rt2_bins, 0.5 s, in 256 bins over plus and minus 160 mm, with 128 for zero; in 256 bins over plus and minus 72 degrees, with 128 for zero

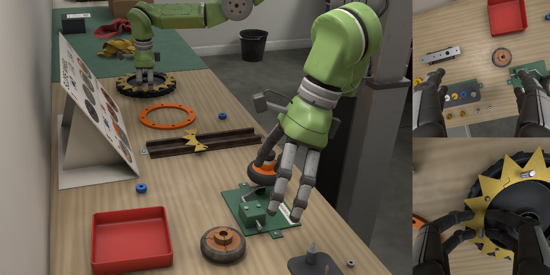R 472 -371 843, 0 -2 -100, -17 -98 2, 17, tips 18 -18 130, 18 14 131, -18 14 130, -18 -17 131. L 399 527 1030, 32 -1 -95, -26 -96 -8, 126, tips 18 74 147, 18 -74 147, -18 -74 147, -18 74 147. Base. Camera 677 1061 1438, -25 -84 -48, -96 28 1

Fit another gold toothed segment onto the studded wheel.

0 128 128 127 128 128 128 217 128 123 130 128 136 132 128 134 131 128 121 131 128 128 128 128 128 128 0 128 128 128 128 128 128 128 128 128 128 128 128 128 128 128
